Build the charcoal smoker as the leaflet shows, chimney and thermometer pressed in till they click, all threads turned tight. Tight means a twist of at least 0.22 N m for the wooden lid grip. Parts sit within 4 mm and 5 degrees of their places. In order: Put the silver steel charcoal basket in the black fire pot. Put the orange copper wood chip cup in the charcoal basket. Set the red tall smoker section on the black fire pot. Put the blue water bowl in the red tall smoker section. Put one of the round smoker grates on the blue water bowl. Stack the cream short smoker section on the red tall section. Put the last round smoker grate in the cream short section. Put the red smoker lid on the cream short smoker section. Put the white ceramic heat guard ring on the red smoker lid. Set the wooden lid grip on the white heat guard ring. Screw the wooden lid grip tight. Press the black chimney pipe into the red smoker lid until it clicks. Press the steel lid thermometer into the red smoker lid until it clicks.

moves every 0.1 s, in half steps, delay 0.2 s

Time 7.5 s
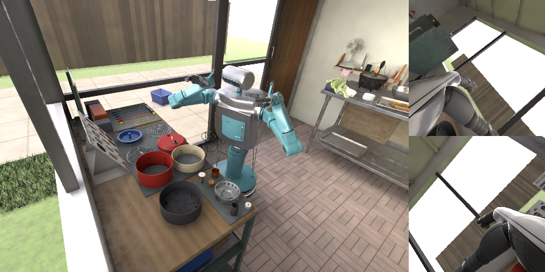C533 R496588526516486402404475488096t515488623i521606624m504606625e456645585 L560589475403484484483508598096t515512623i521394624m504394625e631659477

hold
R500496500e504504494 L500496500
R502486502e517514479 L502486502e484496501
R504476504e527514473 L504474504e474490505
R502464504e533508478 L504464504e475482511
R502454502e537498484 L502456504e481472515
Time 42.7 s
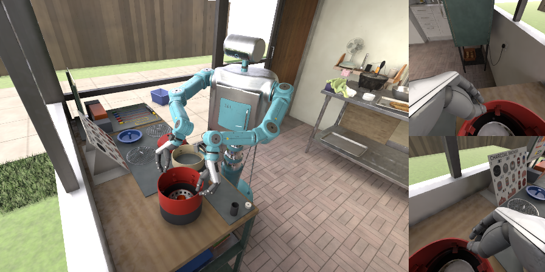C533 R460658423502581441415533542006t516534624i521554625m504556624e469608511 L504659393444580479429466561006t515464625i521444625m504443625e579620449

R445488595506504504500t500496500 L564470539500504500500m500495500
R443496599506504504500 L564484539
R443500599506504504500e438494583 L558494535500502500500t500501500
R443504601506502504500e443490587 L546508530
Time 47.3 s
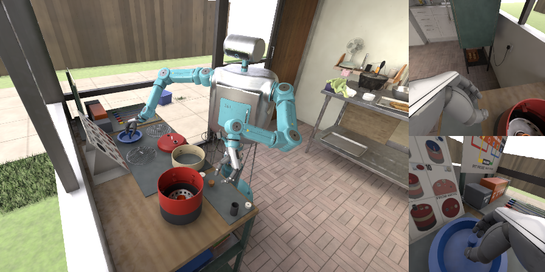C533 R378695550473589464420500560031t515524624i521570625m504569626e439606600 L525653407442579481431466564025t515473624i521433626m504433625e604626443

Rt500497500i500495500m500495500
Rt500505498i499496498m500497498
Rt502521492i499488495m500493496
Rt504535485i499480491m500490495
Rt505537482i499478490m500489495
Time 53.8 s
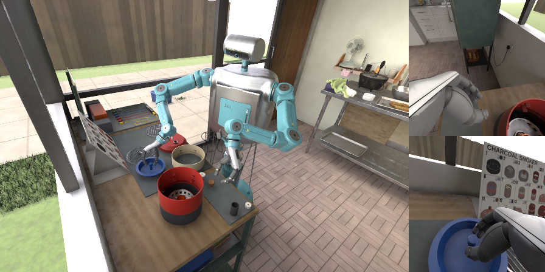C533 R432695472503589454400500495027t516526624i521568625m504568625e439620558 L525653407442579481431466564025t515473624i521433626m504433625e604626443

Rt501508497i500496498m500500499
Rt502517494i499490496m500498498
Rt502522491i499486494m500495497
R500490500t502520492
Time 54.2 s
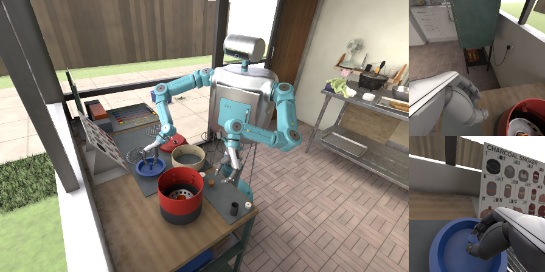C533 R432695472503589454400500494017t516531624i521563625m504563624e439620558 L525653407442579481431466564025t515473624i521433626m504433625e604626443

R500474500t502521493i499483494m501495499
R500456498
R502446496t503520493
R506448494m500495498
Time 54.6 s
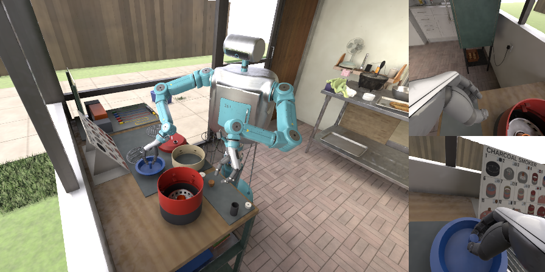C533 R432693472503589454400500495014t515533623i521563625m504561623e439619559 L525653407442579481431466564025t515473624i521433626m504433625e604626443

R506456492
R504470494e496482496
hold
R502496500
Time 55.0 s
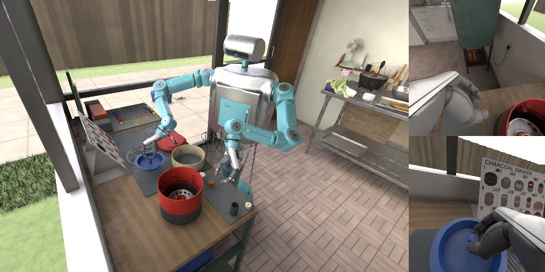C533 R433682471503589454400500495014t515533623i520563625m504561624e438615560 L525652407442579481431466564025t515473624i521433626m504433625e604626443

hold
hold
R502472496500496500500
R504442492500490500500
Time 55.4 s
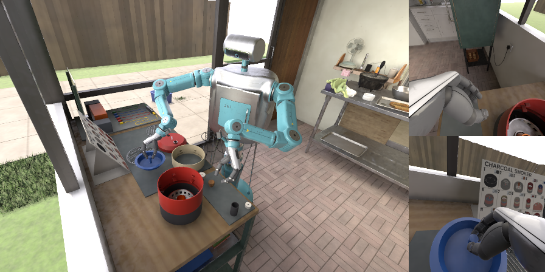C533 R433681471503589454400500495014t515533623i520563625m504560624e437614560 L525653407442579481431466564025t515473624i521433626m504433625e604626443

R513418481500486500500
R524410471502484500500
R534406456502482500500e499460472
R543412444502482500500e504460458
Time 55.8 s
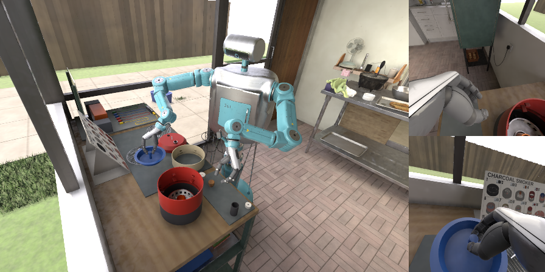C533 R435668468506589455401500487014t515533623i520563625m504560624e436610561 L525652407442579481431466564025t515473624i521433626m504433625e604626443

R549422434500482500500e511466444
R554432429500480500500e515472441
R558444425502480500500e524476429
R562452419500482502500e530480425
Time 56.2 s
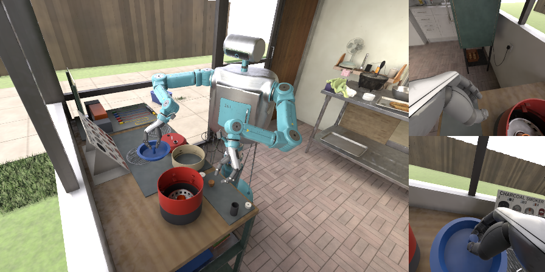C533 R445651456512589457403500474014t515533623i520563625m504560624e437602553 L525653407442579481431466564025t515473624i521433626m504433625e604626443

R566462415500482502500e538484420
R566474415500482500500e544488420
R567484413500482500500e550494424
R567492413500482500500e556498427
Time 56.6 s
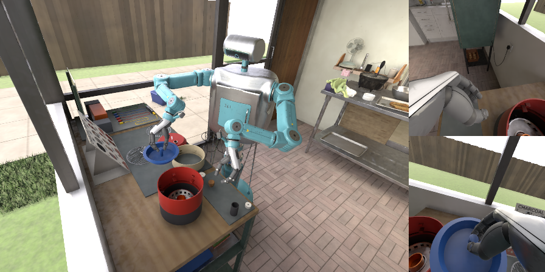C533 R458642438517590460408500461014t515533623i520563625m504560624e443598537 L525653407442579481431466564025t515473624i521433626m504433625e604626443

R564504421500482500500e558504431
R554514433498484502500e551510445
R541524450498488502500
R526526465500492500500
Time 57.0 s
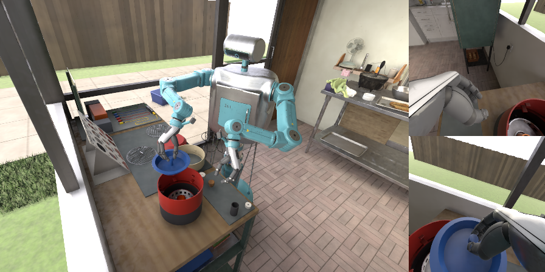C533 R472642421522590464414501449014t515533623i520563625m504560624e455597522 L525653407442579481431466564025t515473624i521433626m504433625e604626443

R513518483500496500500
R504508494
R500500500
hold
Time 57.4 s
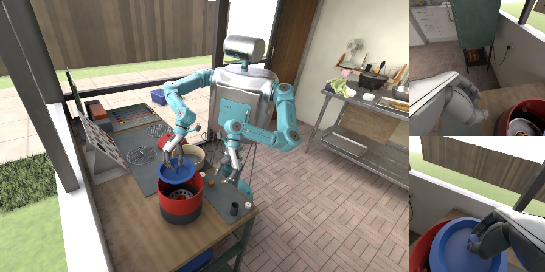C533 R477646415523591465417500445014t515533623i520563625m504560624e462600515 L525653407442579481431466564025t515473624i521433626m504433625e604626443

hold
R509512484
R520526469
R526538465
R522542469
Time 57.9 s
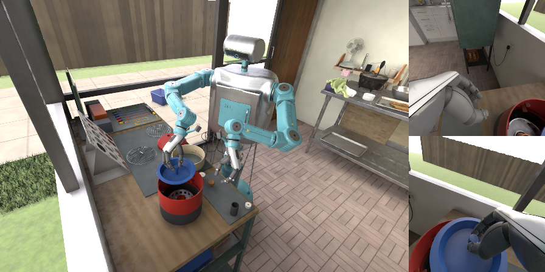C533 R477647413523590464416500445014t515533623i520563625m504560624e463601514 L525652407442579481431466564025t515473624i521433626m504433625e604626443

R511546483
R504548494
R500540500
R500528500
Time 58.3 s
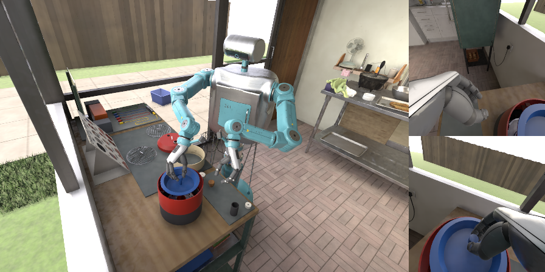C533 R482656407523591465417500445014t515533623i520563625m504560624e472606509 L525653407442579481431466564025t515473624i521433626m504433625e604626443

R500522500e506506498
R500520500e504504498
R500522500e504508500
R500526502e506514500
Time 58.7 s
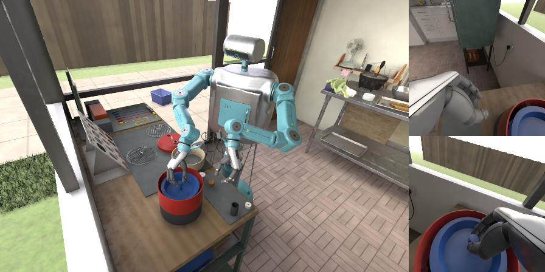C533 R482664407523591465417500445014t515533623i520563625m504560624e473610509 L525652407442579481431466564025t515473624i521433626m504433625e604626443

R500528500e508514500
R502528500
R502524500
R500516500
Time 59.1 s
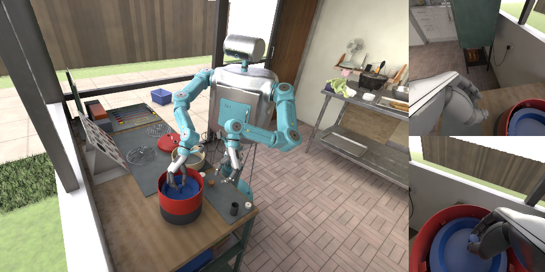C533 R482669407523591465417500445014t515533623i520563625m504560624e475612508 L525652407442579481431466564025t515473624i521433626m504433625e604626443

R500508502
R500502500
hold
hold
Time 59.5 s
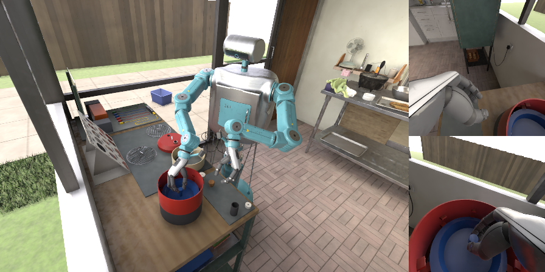C533 R482673407523591465416500445014t515533623i520563625m504560624e476614508 L525653407442579481431466564025t515473624i521433626m504433625e604626443

hold
R500500500500496500500t502510497i500491497m500497499
R500500500500492500500t499500500i500499500m500499500
R500500500500490500500t500499500i500501500m500501500
R500498502500490500500t500499500i500502500m500502500
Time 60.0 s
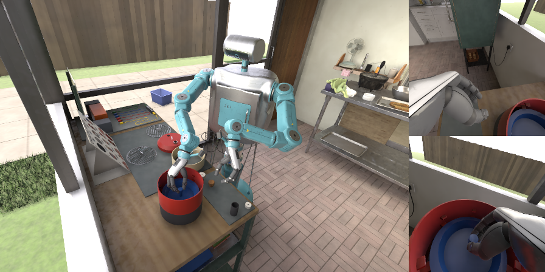C533 R482673407524590465418500443014t515532624i520563625m504560624e476614508 L525653407442579481431466564025t515473624i521433626m504433625e604626443

R495480510t500499500i500502500m500503500
R489456517t500498500i500502500m500503500
R483438525500498500500t500491500i500508500m500509501
R476432531500496500500t500491500i500507500m500509501e446458529
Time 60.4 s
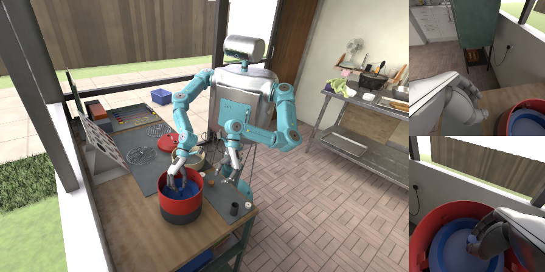C533 R482672408526591466421500439018t515531624i520566626m504562624e473614510 L525653407442579481431466564025t515473624i521433626m504433625e604626443

R470426540500494500500e438452539
R463420550502494498500t500497501i501501500
R455426562502492498500t500498501m500501501
R448438569500492500500
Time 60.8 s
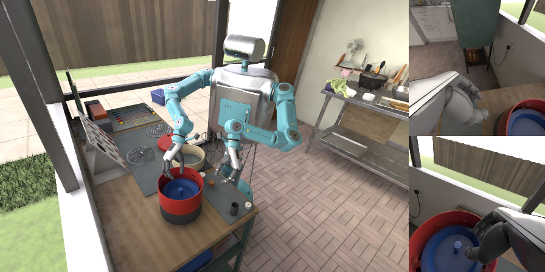C533 R477657414526590466422499437035t515522624i520573626m504572625e462605516 L525652407442579481432466564025t515473624i521433626m504433625e604626443

R442456577500492500500m500501500
R438472581502494498500e441480585
R434490583502494498500e449488587
R432506583502492500500e455498594
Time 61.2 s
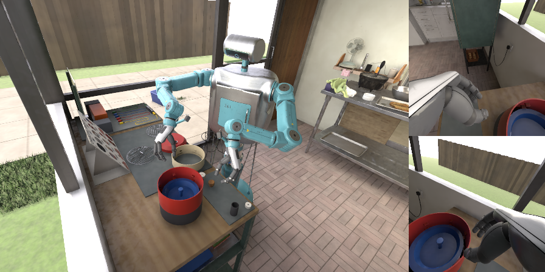C533 R467644429528590467425499433038t515520625i521573626m504573625e447599531 L525653407442579481432466564025t515473624i521433626m504433625e604626443

R432520583500492500500e463506592
R434530581500494500500
R436538579502494498500
R436542577502492498500
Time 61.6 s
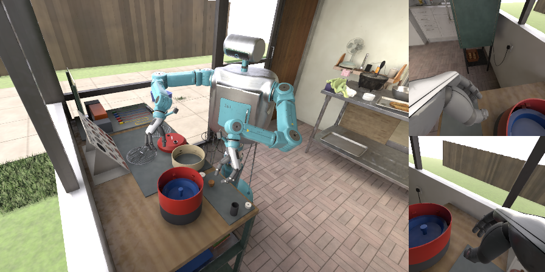C533 R451645448529590469429499429038t515520625i521573626m504573625e438598550 L525653407442579481431466564025t515473624i521433626m504433625e604626443

R438546575500492500500
R438548575500494500500
R438552573500494500500
R438554573500494500500
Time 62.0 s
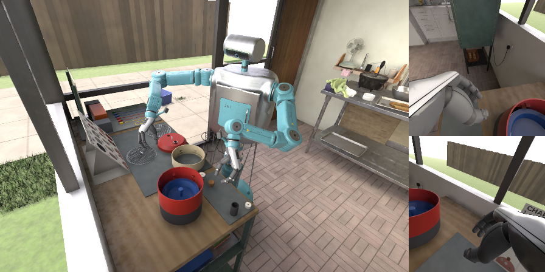C533 R438654465531590471433499426038t515520625i521573626m504573625e434601568 L525653407442579481431466564025t515473624i521433626m504433625e604626443

R440554571500494500500
R440554571502494500500e504500542
R440556571502494500500
R440556571500494500500
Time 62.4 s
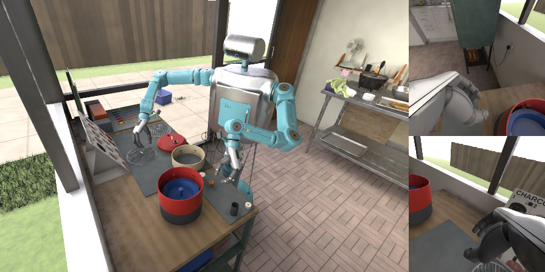C533 R425666480533590472436500423038t515520625i521573626m504573625e435603581 L525653407442579481431466564025t515473624i521433626m504433625e604626443

R442558571500492500500
R442556569500492500500
R445554565500494500500
R451552560500494500500
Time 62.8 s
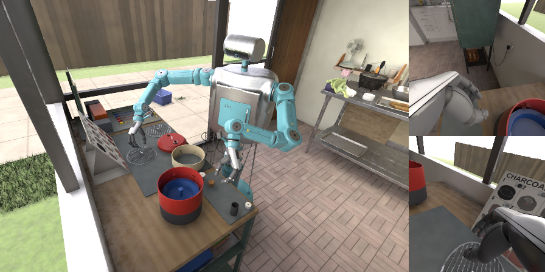C533 R413678495534590474440500420038t515520625i521573626m504573625e436605587 L525652407442579481431466564025t515473624i521433626m504433625e604626443

R464546546
R476538529500496502500
R487522513
hold
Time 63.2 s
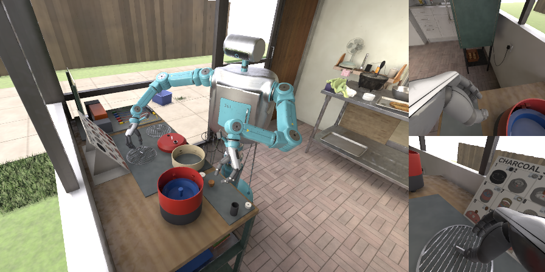C533 R403688507535590475443500418038t515520625i521573626m504573625e437611589 L525653407442579481431466564025t515473624i521433626m504433625e604626443

hold
hold
R510514495t500506500i500494500m500495500
R519526489
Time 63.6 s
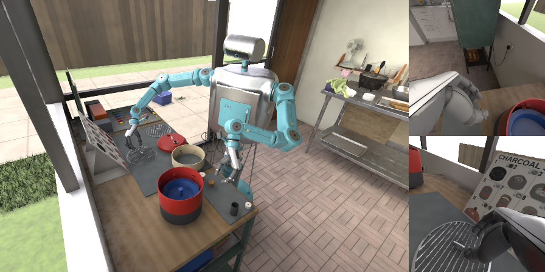C533 R402690508535591476443500418038t515520625i521573626m504573625e437613588 L525652407442579481431466564025t515473624i521433626m504433625e604626443

R523534485m500495500
R523536485t500504499i500497499m500499500
R521532485t500501500i499500500m500499500
R517526489i500501500
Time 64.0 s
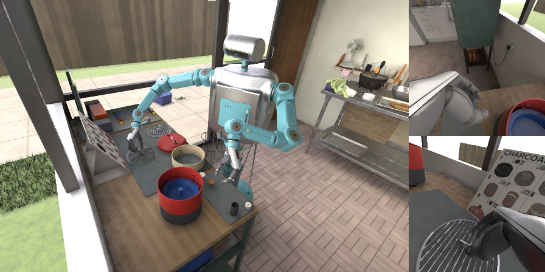C533 R406695505535591476443500418027t515526625i521567626m504568625e438615587 L525653407442579481431466564025t515473624i521433626m504433625e604626443

R508516494
hold
hold
hold
